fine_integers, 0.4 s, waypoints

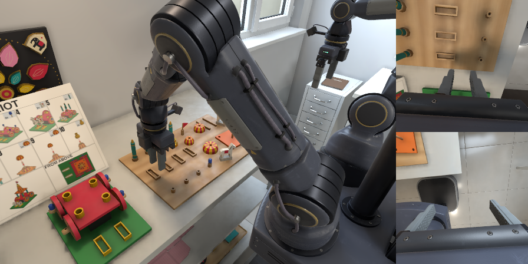R 251 -319 263, 0 0 -100, 0 -100 0, 110. L 450 259 102, 0 0 -100, -100 0 0, 31. Base. Camera -23 580 600, 57 -59 -57, -71 -71 3
25115,-31921,26266,31411,7,61,11000,45042,25873,10174,-22192,22173,17,3100,0,0,0

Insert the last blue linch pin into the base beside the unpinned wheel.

25119,-31922,26259,31419,9,63,11000,40726,11646,7528,-22220,22210,-16,3100,-10,2,3
